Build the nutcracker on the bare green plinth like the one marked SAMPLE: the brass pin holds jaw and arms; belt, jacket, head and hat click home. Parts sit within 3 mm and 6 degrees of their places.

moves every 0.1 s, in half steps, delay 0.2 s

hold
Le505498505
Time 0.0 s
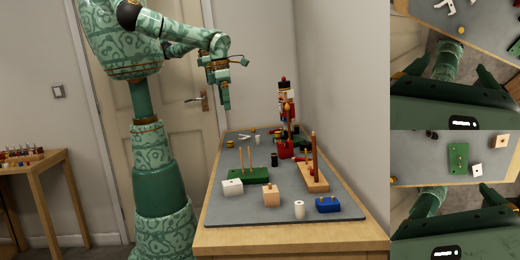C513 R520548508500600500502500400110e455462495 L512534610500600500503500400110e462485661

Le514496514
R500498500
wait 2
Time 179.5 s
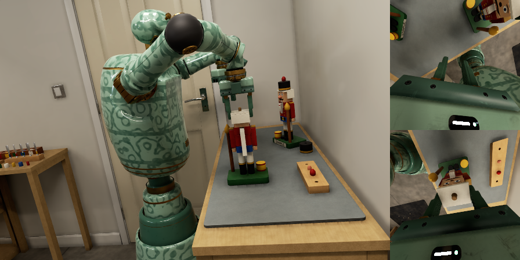C513 R530557499500600500598500482061e496487437 L527549540500600500418499442034e542495611

hold
hold
R500488500 L498486500
R500466500 L500460500
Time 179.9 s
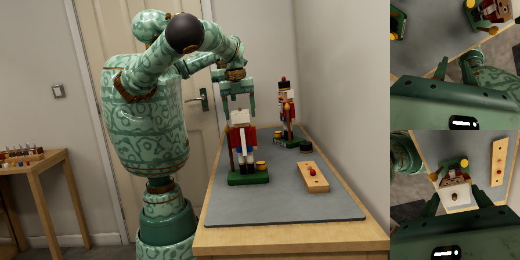C513 R530558499500600499598500482076e496487438 L527549540500600500418499442034e542495611

R498448502 L500442500e490468501
R498438502 L498440500
R498440502 L498458500
R500446502502500500500 L498480500
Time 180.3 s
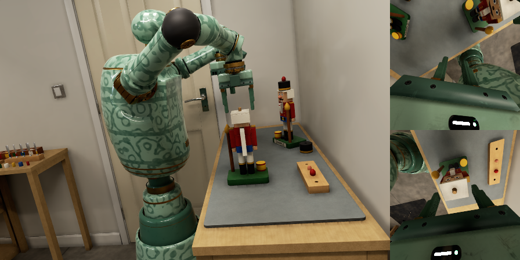C513 R530548499500600499598500482076e494482438 L527539540500600499418499442034e540489611

R500462500
R500482500
R498496500
hold
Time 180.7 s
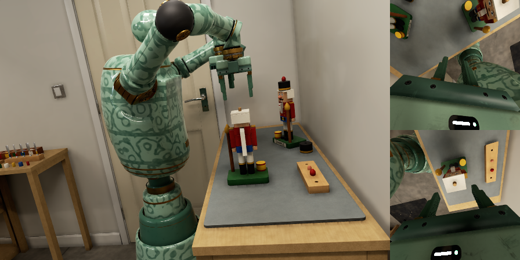C513 R530540499500600500598500482076e491478439 L526536540500600500418499442034e539487611

L500498500
B500498497
B499491490
B499481479
B498472468
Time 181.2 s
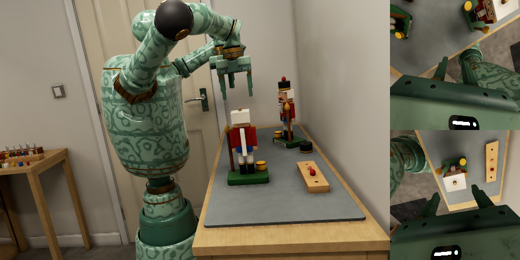C513 R530540498500600499598500482076e491478438 L527536539500600499418499443034e540487611

B497464458
B495457451
B495452446
B494450443
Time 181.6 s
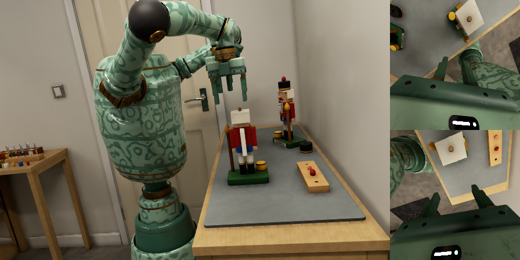C513 R518540473500600499595500470076e472478418 L520536514499600499412499453034e542487582

R498498498 B494450442
B495451444
B496455448
B496460455
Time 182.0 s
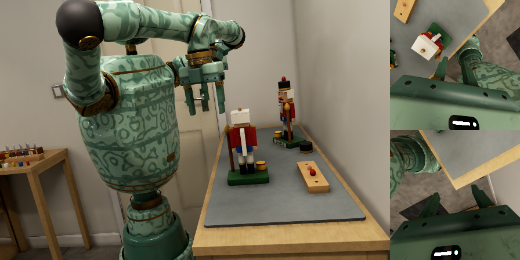C513 R497540440500600500589500454076e442478394 L505536480499600500405499469034e538487544

B497468463
B498477473
B499486484
hold
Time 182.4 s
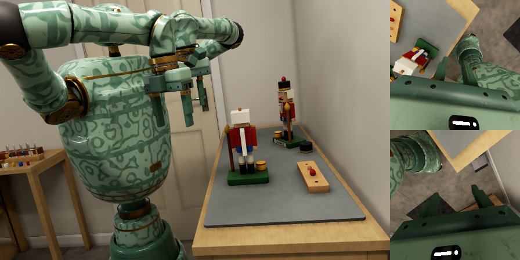C513 R479540420500600500583500444076e419478381 L492536459500600500402500480034e533487520

hold
hold
hold
hold
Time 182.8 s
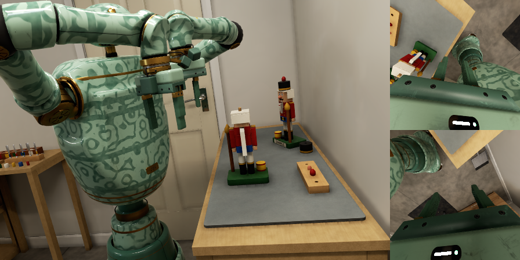C513 R478540420500600500583500444076e418478380 L492536458499600500402499481034e532487518

hold
hold
L523502521500498500540
L548504542500494500540
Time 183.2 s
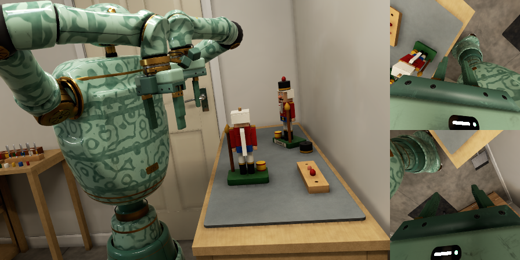C513 R478540419500600500583500444076e418478380 L492536458499600500402499481034e532487518

L573506563500488500539
L589508575500486500500
L596510582500482500500e527526613
L598510584500480500500e519532612
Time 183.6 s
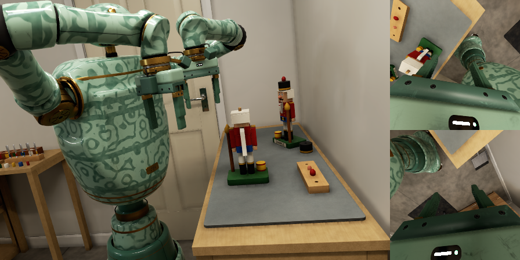C513 R478540419500600500583500444076e418478380 L506538470499600499404499474077e538490534

L598510584502478500500e508528608
L598510584502478500500e500528603
L598514584502476500500e493528598
L598518584502474498500e488530590
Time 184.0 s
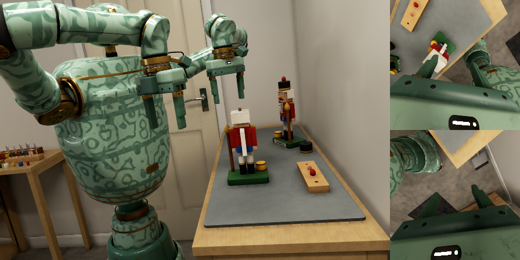C513 R478540419500600500583500444076e418478380 L527540487499600499409499459077e541496558

L596526582502474498500e484538579
L593538578502474500500e485542567
L591552575502472500500e484542559
L586562573500472498500e481536553
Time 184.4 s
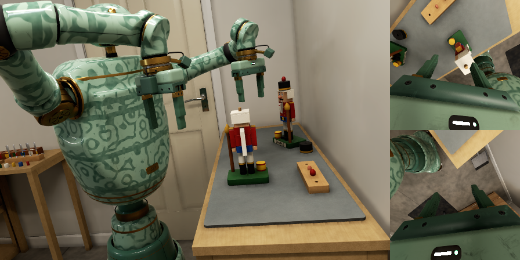C513 R478540419500600500583500444076e418478380 L547546504499600500418499443077e538504575

L582572572500472498500e482538545
L580576568502474498500
L579580566502474498500
L579580564500474498500
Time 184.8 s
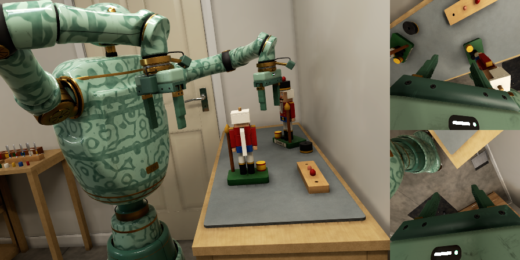C513 R478540419500600500583500444076e418478380 L565561519499600500431499427077e534512584

L579580566500474498500
L579578566500476498500
L579578566500478498500
L579580564500480498500
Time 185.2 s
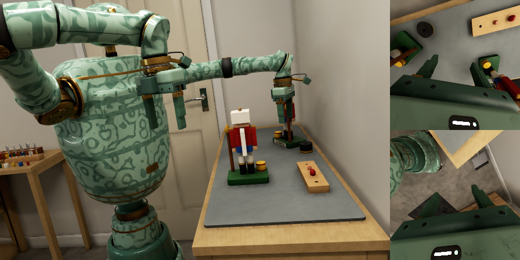C513 R478540419500600500583500444076e418478380 L581578533499600500446499416077e533518587

L577580562500484498500
L570580559500486498500
L552570543502488498500
L532556526
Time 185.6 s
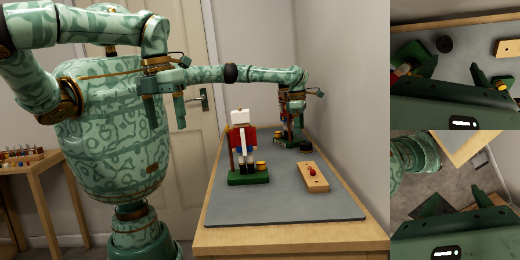C513 R478540419500600500583500444076e418478380 L597595547499600500457499410077e536525581

L515532510
L504510503500498498500
L500500498
hold
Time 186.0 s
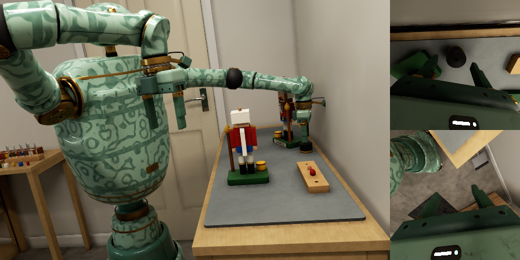C513 R478540419500600500583500444076e418478380 L602602550499600500460500408077e537529577

hold
hold
L500498498
hold
L500498498
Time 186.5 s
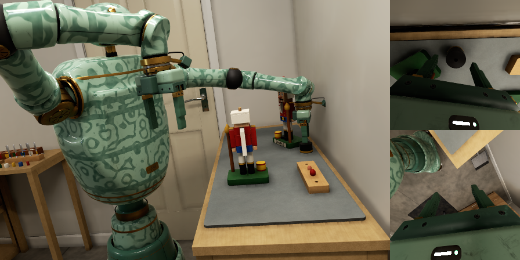C513 R478540419500600500583500444076e418478380 L601603550500600500460500408077e537529577

hold
hold
hold
L498516500
L496530499
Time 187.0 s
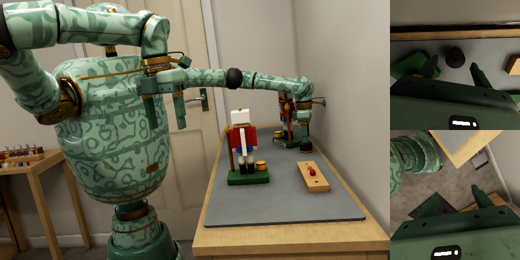C513 R478540419500600500583500444076e418478380 L602602550500600500460500408077e537529576

L496534499
L498530502
L498528502502502498500
L498524500
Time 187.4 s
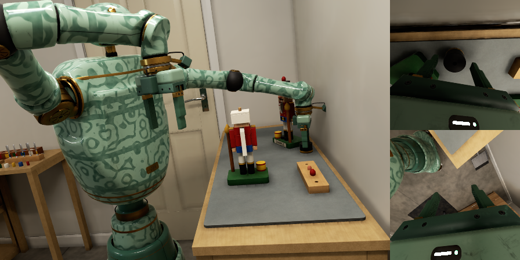C513 R478540419500600500583500444076e418478380 L601609550499600500460500408077e537532575

L500514500500500500500
hold
hold
L498498500500500500460
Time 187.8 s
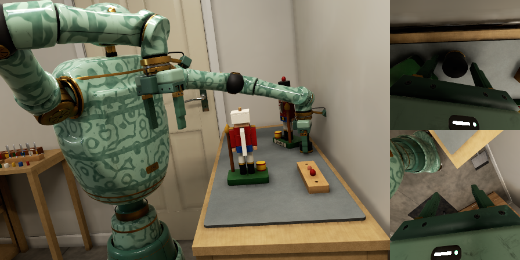C513 R478540419500600500583500444076e418478380 L601613550500600501459500409077e537534573

L498498500500500500460
L500498500500500500460
L500498500500500500490
L500498500500500500490
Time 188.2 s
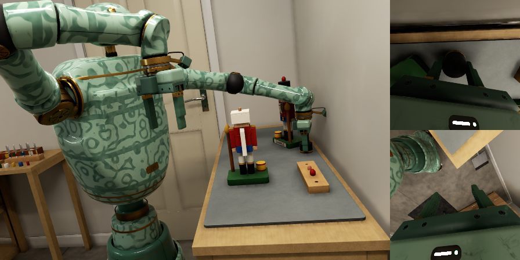C513 R478540419500600500583500444076e418478380 L601613550500600501459500409051e537534573

L498498500500500500490
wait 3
L500500500
hold
hold
L498470498
L491438495
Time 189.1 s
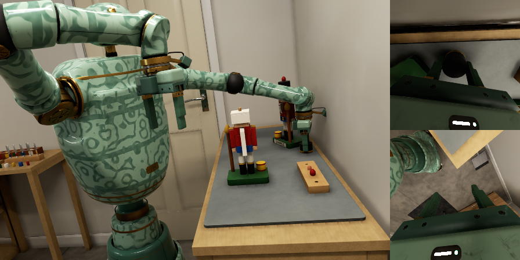C513 R478540419500600500583500444076e418478380 L601613550500600501459500409051e537534573

L476410485e490450546
L460396473
L442394461
L431400453
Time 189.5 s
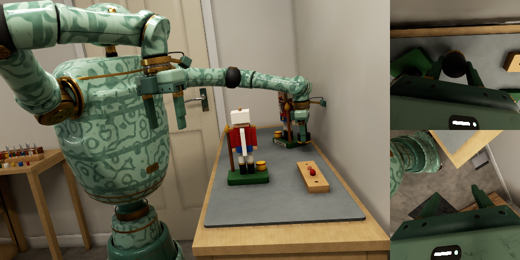C513 R478540419499600500583500444076e418478380 L597596546501600501460501409051e535525582

L427408449500502502500
L424412448
L422414446
L420414444
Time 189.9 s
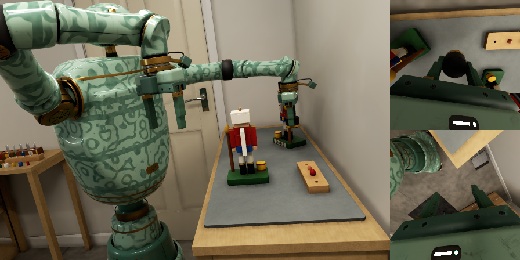C513 R478540419499600500583500444076e418478380 L582576536501600501459501409051e532518589

L416418443
L413424439498502502500
L411430435
L408434434
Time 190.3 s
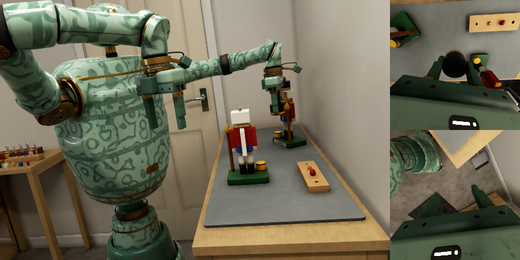C513 R478540419499600500583500444076e418478380 L565559524501600500459500409051e532512588

L406440434
L404444432
L402450432500502502500
L409460437
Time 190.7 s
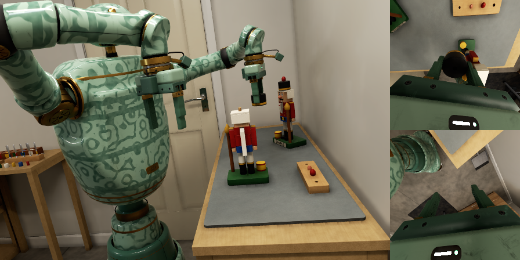C513 R478540419499600500583500444076e418478380 L545546510501600500458500409051e536504581

L435488454
L464514474
L485518490
hold
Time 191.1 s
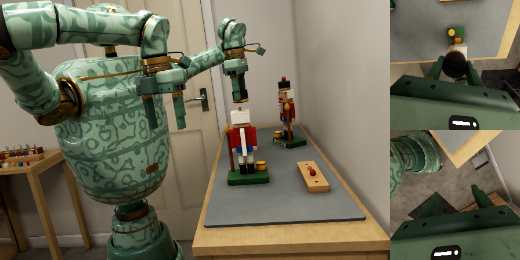C513 R478540419500600500583500444076e418478380 L532543500500600500457500410051e538499572

hold
hold
hold
hold
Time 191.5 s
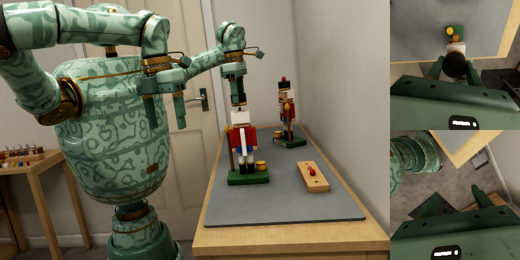C513 R478540419500600500583500444076e418478380 L531544500500600500457499410051e538499571

L500500502
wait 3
L498502500500500498500
L496508499
L496512499
L498516500
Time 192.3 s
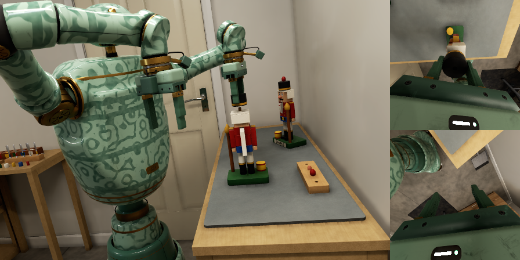C513 R478540419500600500583500444076e418478380 L531544500501600499457500410051e538500572

L500518502
L500518502
L500516500
L500514500502500500500
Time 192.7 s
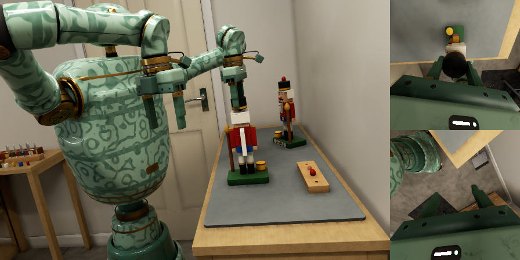C513 R478540419500600500583500444076e418478380 L531548500501600499457500410051e539502572

L500516502
L503520504
hold
hold
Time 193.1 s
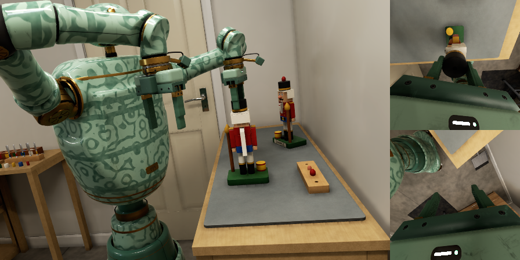C513 R478540419500600500583500444076e418478380 L531549500501600500457500410051e539502572

L500512502
L498506502
L498498502
L498494500500500500500
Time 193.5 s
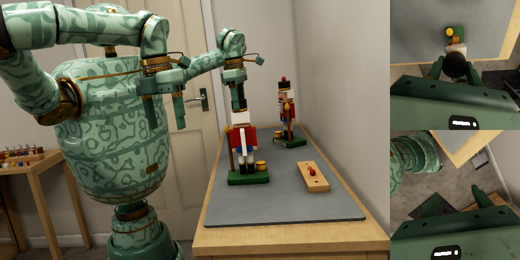C513 R478540419500600500583500444076e418478380 L531549500501600500457500410051e539502572

L498492500
hold
hold
hold
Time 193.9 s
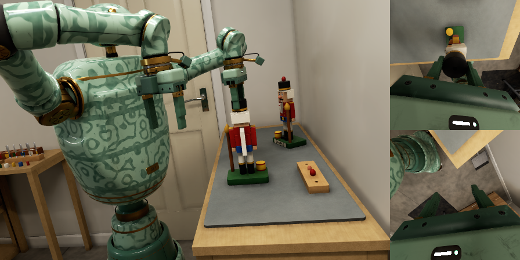C513 R478540419500600500583500444076e418478380 L531548500501600500457500410051e539502571

L498498500
L498502500500500500514
hold
hold
hold
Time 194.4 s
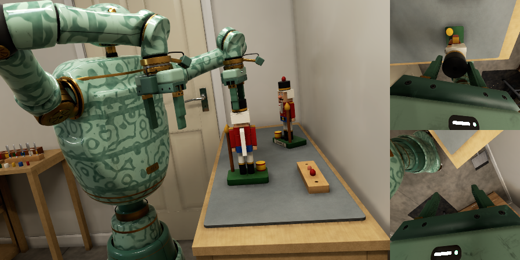C513 R478540419500600500583500444076e418478380 L531549500501600500457500410065e539502571

L500494500
L500462500
L504436499500498500500
L534460483500494500500
L570504468500488500500
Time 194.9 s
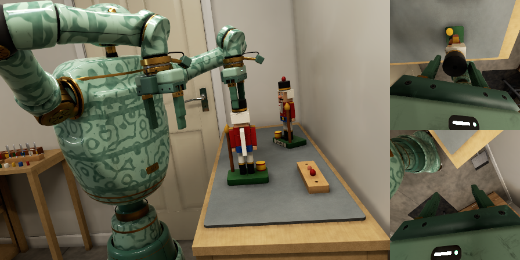C513 R478540419500600500583500444076e418478380 L531544500501600500457500410065e538497571

L593540457500482500500
L599560455500478500479
L593574457500474500500
L589582460500472498500
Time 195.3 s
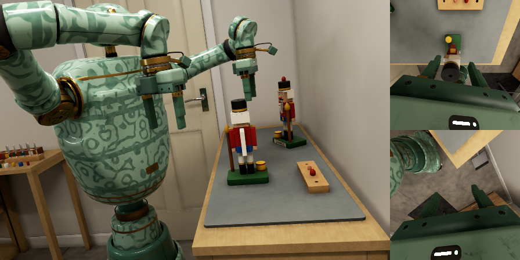C513 R478540419500600500583500444076e418478380 L546545493500600500467500406063e541501563

L584590463500470498500
L578598465498470498500
L574602468498472498500
L568606469500472498500
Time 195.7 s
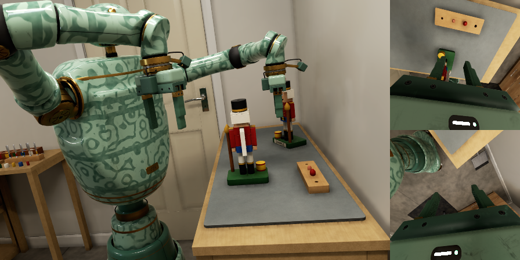C513 R478540419500600500583500444076e418478380 L564563484499600501487501401044e544511552

L559610474499476496500
L546612480499480496500
L529596488498486498500
L513572494498490498500
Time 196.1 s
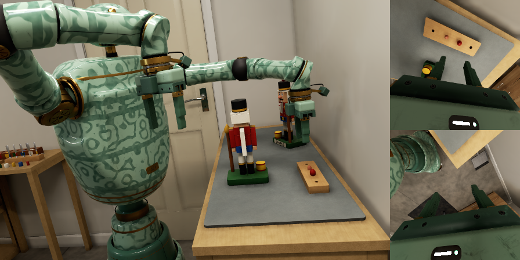C513 R478540419500600500583500444076e418478380 L578585478499600501506501400044e543523539

L504538499
L500514500
hold
hold
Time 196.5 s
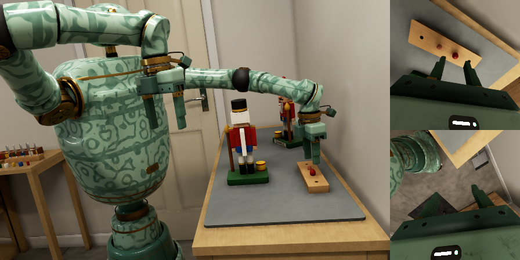C513 R478540419500600500583500444076e418478380 L581598477500600500512500401044e542529537

L498518500
L498534498
L498538498502502500500
L500534500
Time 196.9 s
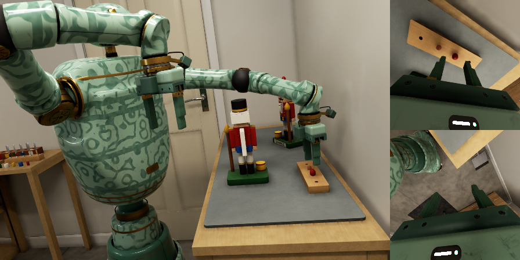C513 R478540419500600500583500444076e418478380 L580601477500600500512500401044e542531536

L498530500
L498526500
L500516502
hold
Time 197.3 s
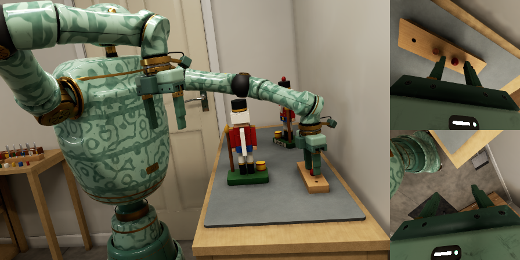C513 R478540419500600500583500444076e418478380 L580608476500600501511501401044e540534534

hold
L498498500500500500460
L498498500500500500460
L500500500500500500461
